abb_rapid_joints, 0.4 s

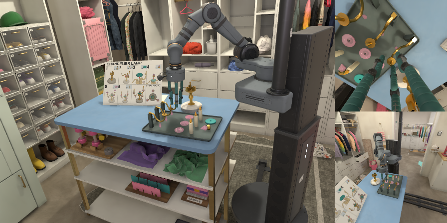R joints 8 -66 36 103 -14 45 116, 432 306 92, 5 3 -100, 93 35 5, 39. Torso joints 797. Base. Camera -483 1107 599, 71 -57 -41, -65 -75 -9
MoveAbsJ [8.0,-65.5,35.6,102.6,-13.8,45.2,116.5], vmax, fine, tool0;
g_MoveTo 38.9;
Set_torso [796.6];
Set_base [0.0,0.0,0.0];

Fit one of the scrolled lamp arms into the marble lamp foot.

g_MoveTo 0.0;
Set_base [-0.1,0.1,0.0];
